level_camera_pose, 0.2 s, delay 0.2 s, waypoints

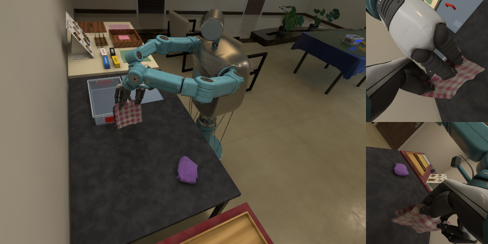R -159 607 748, -13 95 -28, 43 -20 -88, 0, tips 14 36 125, 21 50 125, 3 52 127. L -238 605 705, -23 92 -33, 64 -11 -76, 0, tips 15 -37 126, 21 -51 126, 7 -51 126. Base. Camera 850, 8 69 72, 99 -12 0
R460652437487595472543480412000t500500500i500500500m500500500 L440651426477592467564489424000t500500500i500500500m500500500 B500500500

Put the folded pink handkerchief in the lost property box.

R461652437487595473543481412000t505534485i497480490m502487493 L441651426477592468563489423000t503466484i498521490m499511494 B542395487
